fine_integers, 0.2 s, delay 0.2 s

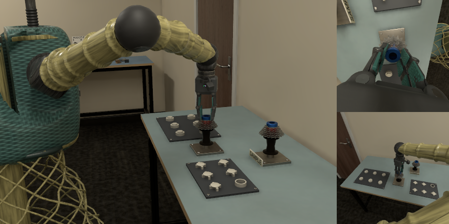R 607 -399 151, 0 1 -100, -80 60 0, 35. Base. Camera -95 -1577 564, 40 87 -28, 91 -42 -3
60683,-39863,15065,-14002,28075,69,3528,0,0,0

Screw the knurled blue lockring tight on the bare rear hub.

60645,-39809,15114,-13997,28080,88,5412,6,2,2
